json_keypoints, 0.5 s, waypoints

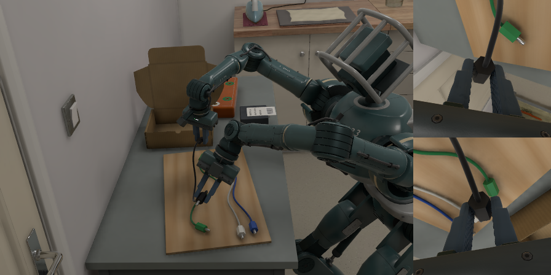R 493 -278 928, -3 -22 -97, 72 -68 13, 21. L 573 42 927, 57 10 -81, -71 56 -43, 22. Base. Camera 793 1119 1730, -19 -85 -49, -96 26 -7
{"right": {"points": [496.8, -251.2, 1044.8, 478.3, -263.8, 925.1, 508.1, -291.9, 930.6]}, "left": {"points": [503.9, 29.9, 1024.6, 557.8, 54.1, 918.1, 587.3, 30.8, 935.8]}, "base": [0.0, 0.0, 0.000]}

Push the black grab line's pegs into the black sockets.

{"right": {"points": [336.5, -159.5, 1109.4, 353.8, -159.0, 990.2, 366.2, -175.8, 993.8]}, "left": {"points": [340.6, 75.1, 1081.6, 408.2, 80.3, 982.2, 423.8, 79.5, 994.7]}, "base": [-0.1, 0.2, 0.000]}
